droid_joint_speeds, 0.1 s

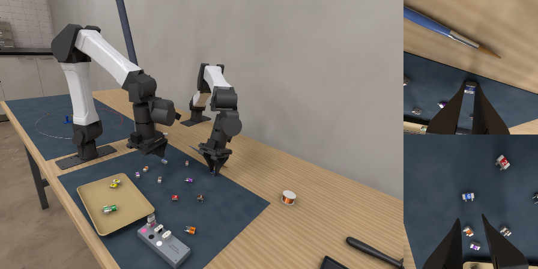R joints 20 -4 125 57 84 103, 286 -155 56, 0 11 -99, 99 13 1, 36. L joints 40 55 49 62 76 -42, 453 -40 13, 4 -34 -94, 99 12 0, 18. Camera 813 -586 439, -57 71 -41, 76 65 8

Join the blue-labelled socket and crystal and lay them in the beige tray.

[0.10, 0.09, 0.12, -0.25, -0.18, 0.20, 0.52, 0.00, 0.00, 0.00, 0.00, 0.00, 0.00, 0.90]
